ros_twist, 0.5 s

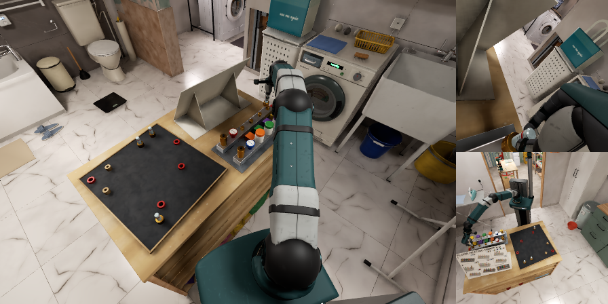R 771 -310 133, -1 1 -100, 91 -42 -1, 3, tips 15 33 124, 16 58 126, 7 45 63. Base. Head -18 52. Camera 12 149 778, 59 -19 -79, -31 -95 0

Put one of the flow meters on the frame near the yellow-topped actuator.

twist: {linear: {x: 0.004, y: -0.022, z: -0.015}, angular: {x: -0.01, y: -0.01, z: -0.02}}
gripper: {position: 0.000}
thumb: {thumb_x: 0.000, thumb_y: 0.000, thumb_z: 0.000}
index: {index_x: 0.000, index_y: 0.000, index_z: 0.000}
middle: {middle_x: 0.000, middle_y: 0.000, middle_z: 0.000}
cmd_vel: {linear: {x: 0.000, y: 0.000}, angular: {z: 0.000}}
head: {pan: 0.00, tilt: 0.00}
